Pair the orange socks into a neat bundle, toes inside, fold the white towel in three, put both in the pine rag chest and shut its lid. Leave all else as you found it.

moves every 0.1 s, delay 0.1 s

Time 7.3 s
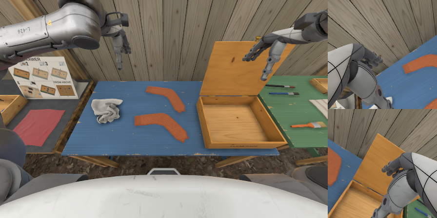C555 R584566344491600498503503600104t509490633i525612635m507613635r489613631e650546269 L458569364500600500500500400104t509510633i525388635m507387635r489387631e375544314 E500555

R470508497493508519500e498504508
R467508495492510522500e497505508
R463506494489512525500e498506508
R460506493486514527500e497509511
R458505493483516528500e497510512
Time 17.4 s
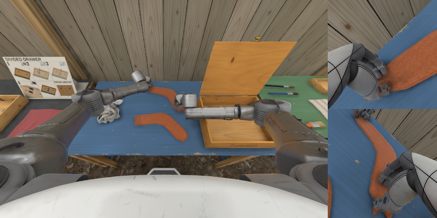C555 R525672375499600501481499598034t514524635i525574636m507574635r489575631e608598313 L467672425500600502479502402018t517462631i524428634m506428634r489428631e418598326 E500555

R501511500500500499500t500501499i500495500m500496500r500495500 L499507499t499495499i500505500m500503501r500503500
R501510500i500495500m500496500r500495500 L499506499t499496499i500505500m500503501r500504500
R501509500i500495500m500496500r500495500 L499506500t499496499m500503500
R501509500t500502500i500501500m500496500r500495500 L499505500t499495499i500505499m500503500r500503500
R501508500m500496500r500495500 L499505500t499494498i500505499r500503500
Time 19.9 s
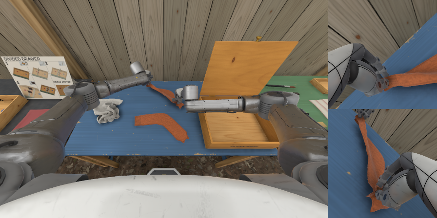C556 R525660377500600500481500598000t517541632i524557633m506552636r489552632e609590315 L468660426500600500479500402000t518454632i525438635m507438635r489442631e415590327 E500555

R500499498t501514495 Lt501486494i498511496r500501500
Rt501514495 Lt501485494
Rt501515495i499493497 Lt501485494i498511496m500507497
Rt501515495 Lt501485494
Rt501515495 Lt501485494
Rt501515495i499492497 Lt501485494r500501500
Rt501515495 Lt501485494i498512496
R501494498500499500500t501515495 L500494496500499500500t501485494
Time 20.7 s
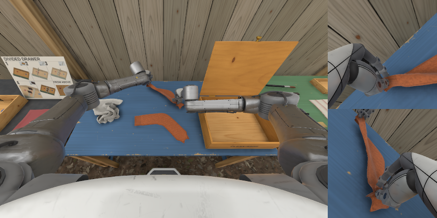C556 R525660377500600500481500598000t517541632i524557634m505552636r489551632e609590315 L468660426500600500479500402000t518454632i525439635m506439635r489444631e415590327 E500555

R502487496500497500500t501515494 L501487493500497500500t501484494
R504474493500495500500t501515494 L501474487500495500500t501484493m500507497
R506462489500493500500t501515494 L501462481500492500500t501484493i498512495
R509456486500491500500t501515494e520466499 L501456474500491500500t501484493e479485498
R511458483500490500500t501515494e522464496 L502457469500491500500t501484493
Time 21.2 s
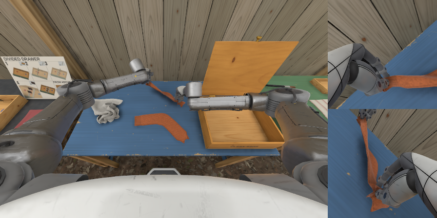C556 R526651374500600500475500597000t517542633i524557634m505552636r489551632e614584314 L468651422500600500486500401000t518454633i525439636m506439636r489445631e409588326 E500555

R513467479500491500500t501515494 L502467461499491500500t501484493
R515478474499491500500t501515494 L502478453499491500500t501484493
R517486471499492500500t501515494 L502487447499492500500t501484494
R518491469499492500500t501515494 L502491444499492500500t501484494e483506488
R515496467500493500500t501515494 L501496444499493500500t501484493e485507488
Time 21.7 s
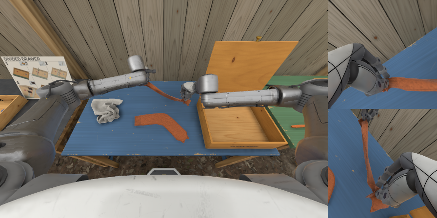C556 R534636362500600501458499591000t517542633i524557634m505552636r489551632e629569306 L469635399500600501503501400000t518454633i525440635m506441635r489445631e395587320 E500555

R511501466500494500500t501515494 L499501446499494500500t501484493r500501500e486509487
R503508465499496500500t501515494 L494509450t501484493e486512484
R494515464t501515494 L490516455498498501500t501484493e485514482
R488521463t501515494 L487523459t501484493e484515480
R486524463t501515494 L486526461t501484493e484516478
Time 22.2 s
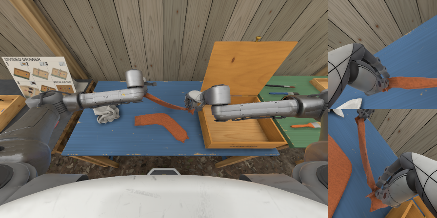C555 R537638347500600500452499587000t517542633i524557634m505552636r489551632e633572299 L468638376500600501511501401000t518454633i525439635m506441635r489445631e388591314 E500555

R486523467t501515494 L487528464t501484493e484516476
R487521471t501515494 L488530467t501484493e486517476
R488518477t501515494 L489531471500500500500t501484493e489516478
R488516481t501515494 L490532474t501484493e491515479
R485511487t501515494 L492532478t501484493
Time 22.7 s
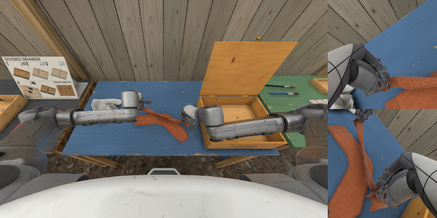C555 R530650331500600500452500588000t517542633i524557634m505552636r489551632e629589297 L461654358500600501511501401000t518454633i525439635m506441635r489446631e380601300 E500555

R483506490t501515494 L493531481t501484493
R479499495500499499500t501515494 L495527486t501484493
R476493500500498499500t501515494 L496524489t501484493
R473489510500495498500t501515494e476496529 L498518492t500490496i498508497m500502499r500496501
R471488520499492497500t501515494e474486535 L499511494t498506500i499495499m500492500r500490500
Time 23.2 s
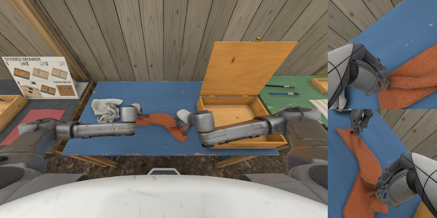C555 R521652328501600500451500587000t517542633i524557634m505552636r489551632e622595301 L458667351500600500511500401000t518454633i525439635m506441635r489446631e379607293 E500555

R468489527498488496500t501515494e470478539 L499506494t496521501i500484500m500482500r500478501
R466492530498485495500t501515494e467476538 L500502494t496525501i500481500m500481500r500483500
R462499525498484493500t501515494e460480537 L500500493t497520501r500490499
R459507517497484492500t501515494e455487533 L501499493t499508500m500493500r500493499
R461516511497484492500t501515494e454492527 L501499493i500499500
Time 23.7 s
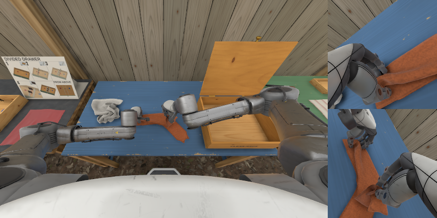C555 R505648340510600498434508574000t517542633i524557634m505552636r489551632e606586320 L458671348500600500511500401038t514476634i525422635m506422635r489425632e378609290 E500555

R465522507497485493500t501515494e457496521 L501499493m500500501
R473526505497487494500t501515494 L501499494
R478527503496488494500t501515494 L501499494
R485523502497491495500t501515494
R490516501498494497500t501515495 L501499496m500501499
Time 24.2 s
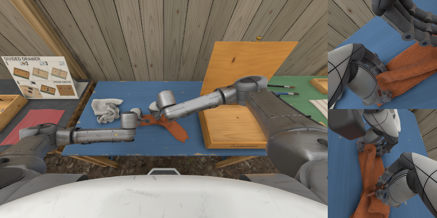C555 R489660344524597495419523554000t517542633i524557634m505552636r489551632e584584330 L459671345500600500511500401042t514478634i525420635m506420636r489420631e378610289 E500555

R496508500499497499500t500510496i499495498m501497497r500504500 L500497497
R499502499t499497500i500507501m501511500r500512501 L500493498t500500501e498494504
Rt497485501i501518501m501519500r500522500 L498487499
Rt497481502i501519501m500520500r500525501 L496481499
Rm500515499r500515499 L495477499
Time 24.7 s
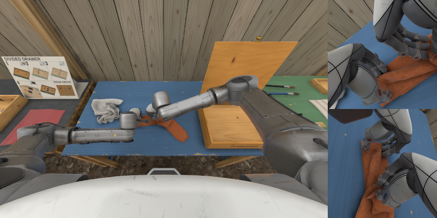C555 R486664345527596495417526549008t517538633i524564635m507562636r489563632e579585331 L458668344500600500511500401042t514478634i525421635m506421635r489420631e377608290 E500555

Rm500509499 L494475499
L494474499
L494474499e492484506
L495475498e492483506
L495477498
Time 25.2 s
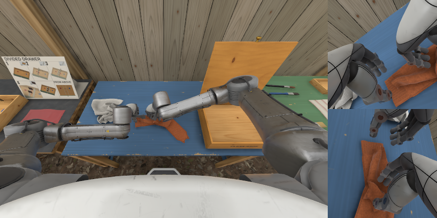C555 R486664345527596495417526549038t514523634i525578635m507578635r489578631e579585331 L455656344500600500511500401041t514478634i525421635m506421635r489420631e373602291 E500555

L496480499
L497486499
R503497499501501501500 L495489499
R505493498502503502500 L490490499
R509486497502506504500 L480485499
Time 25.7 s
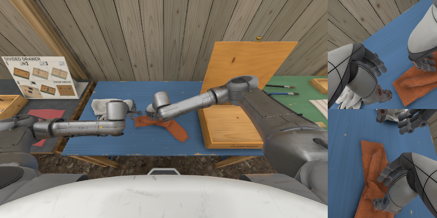C555 R486664345527596495417526549038t514523634i525578635m507578635r489578631e580585331 L452648344500600500511500401041t514478634i525421635m506421635r489420631e370596291 E500555

R513480496503508505500 L470479499
R518477495504510506500 L463475498e470460480
R520478493504511507500 L461474498
R525484489503511507500 L463476499
R531493484502510506500e536507480 L466481500
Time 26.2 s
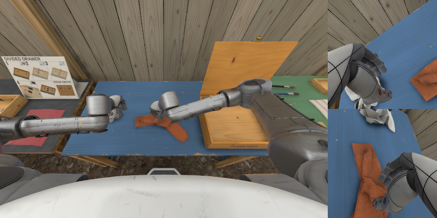C555 R494654343516599497424514564038t514523634i525578635m507578635r489578631e595587325 L435636344500600500511500401041t514478634i525421635m506421635r489420631e355576280 E500555

R538503478502509505500e540510474 L470485500
R542509474501508504500 L473488499
R543512471501507504500 L474490498
R543513471501507504500 L474490499
R542513472501508504500 L475491499
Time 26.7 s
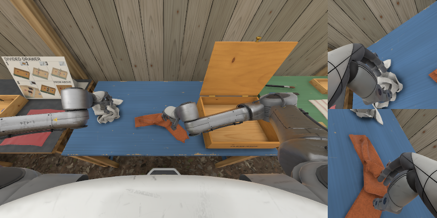C555 R511656333507600499433506574038t514523634i525578635m507578635r489578631e612592312 L421630344500600500511500401041t514478634i525421635m506421635r489420631e349564270 E500555

R541512473501507504500 L476491499
R533510478501506503500e530502464 L481492499
R523507484501504502500 L486494499
R512504492500502501500 L492497500
R505502496
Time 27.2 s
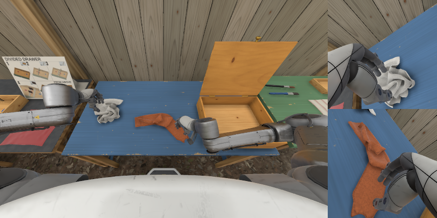C555 R528661322501600501442500581038t514523634i525578635m507578635r489578631e629595293 L409626344500600500511500401041t514478634i525421635m506421635r489420631e346552263 E500555

hold
hold
hold
hold
hold
L502499499
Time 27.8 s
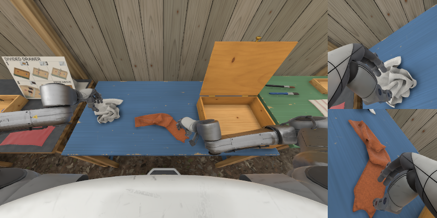C555 R529662321500600500442500582038t514523634i525578635m507578635r489578631e631595291 L409626344500600500511500401041t514478634i525421635m506421635r489420631e346552262 E500555

hold
hold
hold
R501506499 L500499498
R501514499
R500521499
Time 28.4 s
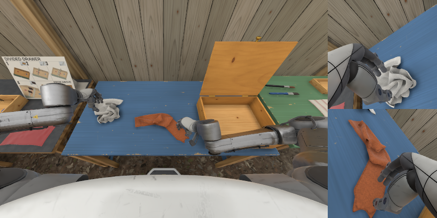C555 R529662321500600500442500582038t514523634i525578635m507578635r489578631e630596291 L409626344500600500511500401041t514478634i525421635m506421635r489420631e346552262 E500555

R500523499
R501519499
R501512499
R501505499
hold
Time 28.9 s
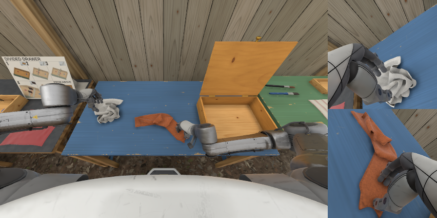C555 R529672321500600500442500581038t514523634i525577635m507578635r489578631e629601288 L409626344500600500511500401041t514478634i525421635m506421635r489420631e346552262 E500555

Rt500502500i500499500m500499500r500499500
R501503500t501505500i500496500m500496500r500495500e499499503
Re499499503
Rt501505500m500496500r500495500
Rt501505500i500496500m500496500r500495500
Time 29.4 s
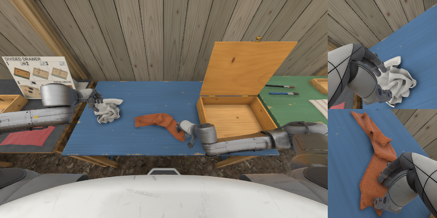C555 R529672321500600500442500581033t514526634i525575635m507575635r489574631e629601288 L409626344500600500511500401041t514478634i525421635m506421635r489420631e346552262 E500555

Rr500495500
Rt501505500i500496500m500496500r500495500
Rt501505500i500496500m500496500r500495500
Rt501505500m500496501r500495500
Rt501505500i500496501m500496501r500495500
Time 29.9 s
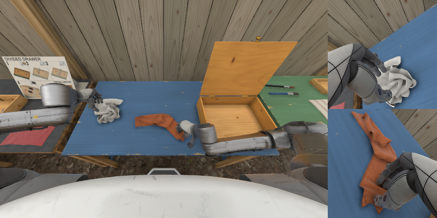C555 R529672321500600500442500581022t515531634i525570635m507569635r489566631e629601288 L409626344500600500511500401041t514478634i525421635m506421635r489420631e346552262 E500555

Rt501505500i500496500m500495500r500495500
Rt501505500i500495500m500495500r500495500
Rt501505500i500494500m500495500r500495500
Rt501505500m500495500r500495500
Rt501506500i500495500m500495500r500495500
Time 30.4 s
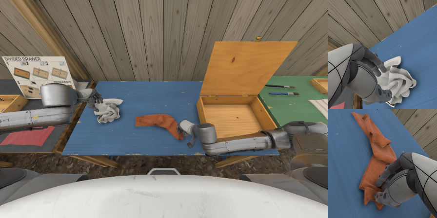C555 R529672321500600500442500581010t516537635i525564635m507563635r489559631e629601288 L409626344500600500511500401041t514478634i525421635m506421635r489420631e346552262 E500555

Rt501506500i500494500m500495500r500495500
Rt501506500m500495500r500496500
Rt501507500i500494500m500494500r500497500
Rt501503499i500494499m500494499
Rt501506498i499497499m499498499
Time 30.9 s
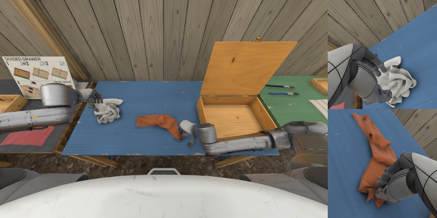C555 R529671321500600500442500581000t517542636i526557636m507557636r489552632e629601289 L409626344500600500511500401041t514478634i525421635m506421635r489420631e346552262 E500555

Rt502515495i498492497m499495497
Rt503524492i497490496m499493497
Rt504529489i497487494m500492496
R501504499t504529489
R501504500t504529489
R500504501t503528489i495488495
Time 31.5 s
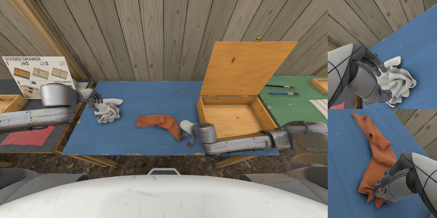C555 R528672321500600500442500581000t517542636i527554636m507556636r489551632e629601289 L409626344500600500511500401041t514478634i525421635m506421635r489420631e346552262 E500555

Rt503527489
R500504502t503527489
R500504502t503527489
R500504502t503527489
R500504501t503527489
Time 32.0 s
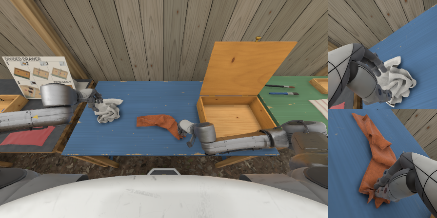C555 R528672323500600500442500581000t517543636i527555636m508556636r489551632e628601290 L409626344500600500511500401041t514478634i525421635m506421635r489420631e346552263 E500555

R499504501t503527489
R499504502t503527489
Rt503527489
R500504502t503527489
Rt503527489
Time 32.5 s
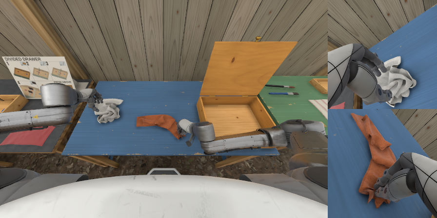C555 R527672323500600500442500581000t517543636i527555636m508556636r489551632e627601291 L409626344500600500511500401041t514478634i525421635m506421635r489420631e346552263 E500555

R499504502t503527489
Rt503527489
R499504501t503527489
R500504501t503527489
R500503501t503527489
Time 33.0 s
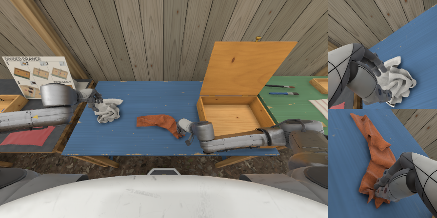C555 R527672324500600500442500581000t517543636i527555636m508556636r489551632e627601291 L409626344500600500511500401041t514478634i525421635m506421635r489420631e346552263 E500555

R499499502t503527489
R497494504t503527489
R494485506t503527489e496492512
R492478507t503527489e495489516 L501499499
R493479506t503527489e496490514
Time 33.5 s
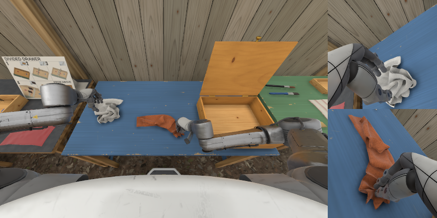C555 R525669326500600500442500582000t517543636i527555636m508556636r489551632e626600293 L409626344500600500511500401041t514478634i525421635m506421635r489420631e346552262 E500555

R495485505t503527489e497493510
R498491502t503527489e498496506
R500497500t503527489e499498503
Rt503527489
Rt503527489
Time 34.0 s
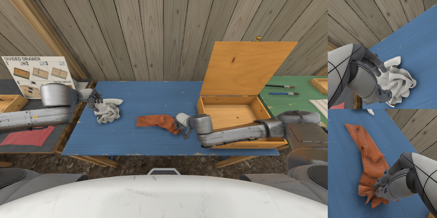C555 R523662328500600500442500582000t517543636i527555636m508556636r489551632e625597298 L409626344500600500511500401041t514478634i525421635m506421635r489420631e346552262 E500555

Rt503527489
Rt503527489
R498496502500499500500t503527489
R494491507500497499500t503527489
R488484514499494497500t503527489
R482477521498491495500t503527489
R477474524498489494500t503527489
